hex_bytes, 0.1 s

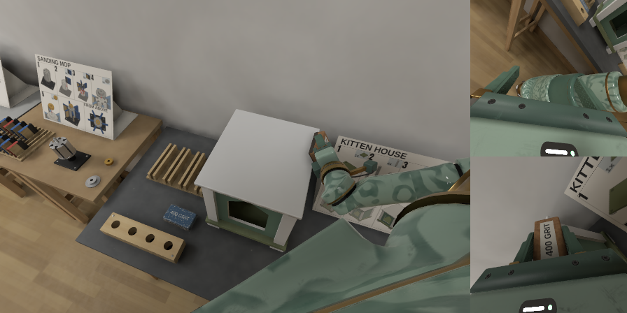R 262 516 460, 9 28 96, 53 80 -29, 52. L -352 731 -168, 23 62 75, 91 -40 5, 110. Base. Head -30 51. Camera 1618, 0 78 63, 100 0 0

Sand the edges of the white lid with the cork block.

78F81E6EE8008008009F6800800800800800800000800800800800800
